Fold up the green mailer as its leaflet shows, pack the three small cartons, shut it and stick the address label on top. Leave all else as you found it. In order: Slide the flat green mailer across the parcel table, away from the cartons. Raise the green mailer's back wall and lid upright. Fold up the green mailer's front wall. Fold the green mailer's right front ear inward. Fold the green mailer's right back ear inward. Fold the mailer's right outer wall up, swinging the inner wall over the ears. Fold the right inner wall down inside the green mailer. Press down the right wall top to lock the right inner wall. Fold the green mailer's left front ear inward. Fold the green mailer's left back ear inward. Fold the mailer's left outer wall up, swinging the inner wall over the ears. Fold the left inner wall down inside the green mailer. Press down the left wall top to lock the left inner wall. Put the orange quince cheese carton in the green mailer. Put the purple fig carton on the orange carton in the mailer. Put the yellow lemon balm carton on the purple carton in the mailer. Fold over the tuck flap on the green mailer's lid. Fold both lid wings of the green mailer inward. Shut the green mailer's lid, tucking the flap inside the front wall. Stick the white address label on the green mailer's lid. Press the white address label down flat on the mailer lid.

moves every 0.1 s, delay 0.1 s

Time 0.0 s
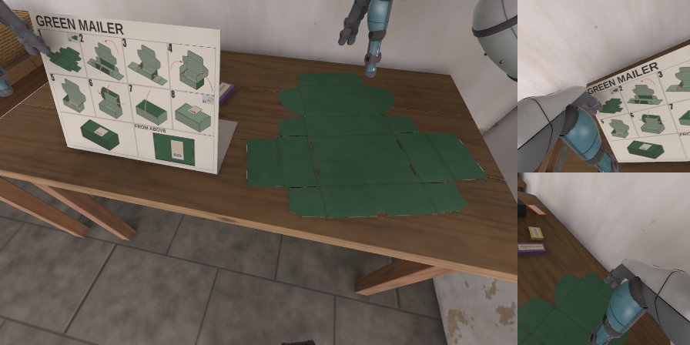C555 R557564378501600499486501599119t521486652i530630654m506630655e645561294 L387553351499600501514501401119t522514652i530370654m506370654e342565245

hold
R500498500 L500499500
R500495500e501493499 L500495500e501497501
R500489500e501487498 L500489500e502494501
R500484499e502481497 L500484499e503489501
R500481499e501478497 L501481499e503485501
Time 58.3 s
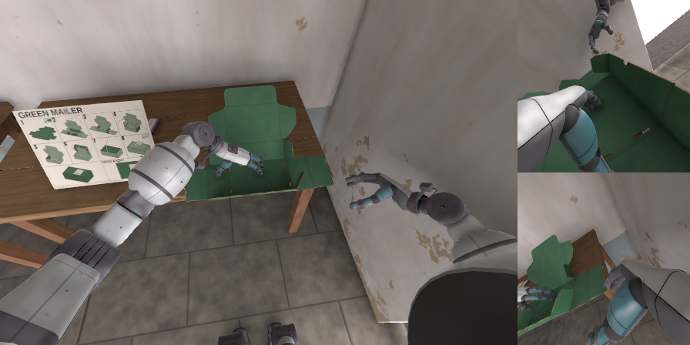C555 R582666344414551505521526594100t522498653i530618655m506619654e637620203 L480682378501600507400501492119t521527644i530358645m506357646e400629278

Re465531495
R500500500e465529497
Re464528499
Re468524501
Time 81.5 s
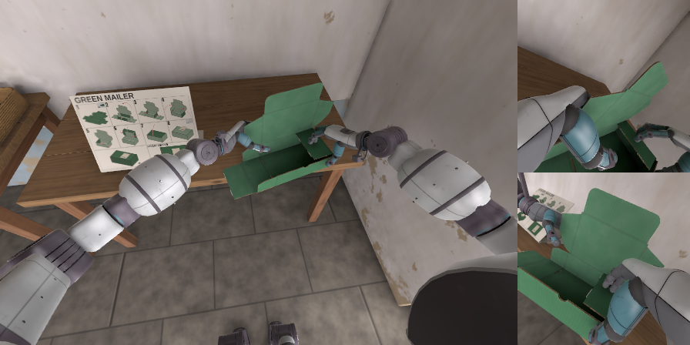C555 R562662388476597504445483582098t521499653i530617655m506617654e644609264 L505651395591541502502500400070t521487653i530397655m506397654e388623276

R505491504487488491500
R505492504490486490500m500503500 Li499500499
R505494505492485492500 Li499500500
R506497506495482495500
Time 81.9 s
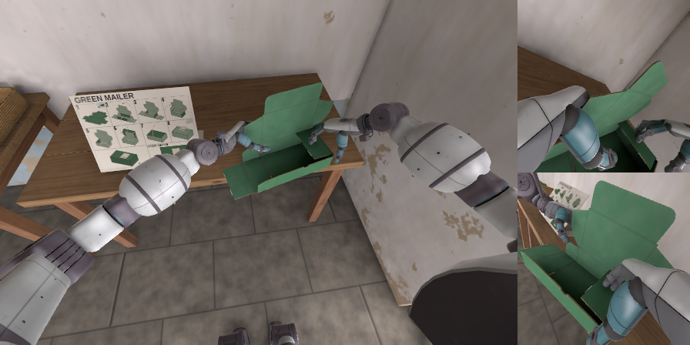C555 R564659389488599488429500570101t521497653i530618655m506621654e643604277 L505651395591541502502500400070t521487653i530397654m506397654e388623276

R507499506498481497500m500500501
R507500507500480498500m500499501
R507501507501480499500 Li500500501
R507501508501480500500m500498501
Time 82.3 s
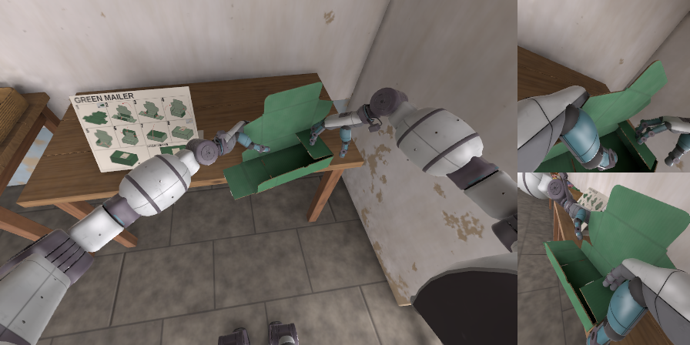C555 R567659391493599487414501551101t521497653i530618655m506620655e639604285 L505651395591541502502500400070t521487653i529397654m506397654e388623276

R506501507501482500500m500498500
R503501505500488500500
hold
Rm500499500
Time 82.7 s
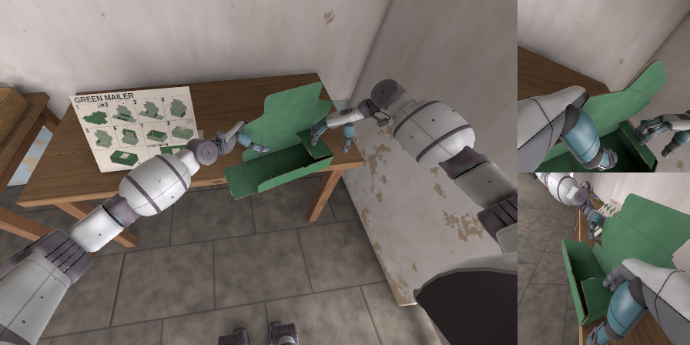C555 R569659393495599487406500535100t521497653i530618655m506618655e635604290 L505651395591541502502500400070t521487653i530397655m506397654e388623276

hold
hold
hold
R500502504501492500500t500501500i500499500m500498500 Li501500499
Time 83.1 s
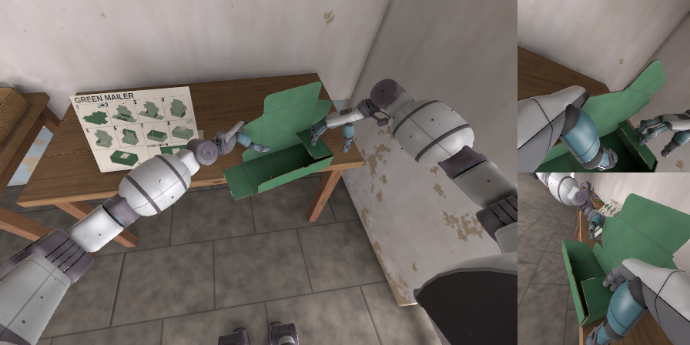C555 R569659393495599487406500535100t521497653i530618655m506618655e635604290 L505651395591541502502500400070t521487653i529397655m506397654e388623276

R500504507502485500500t500504500i500496500m500495500
R498505509503483501500t500508500i500493500m500492500
R497504509503485502500t500510500i500490500m500490500 Li500501500
R496504508503485503500t500510500i500489500m500489500
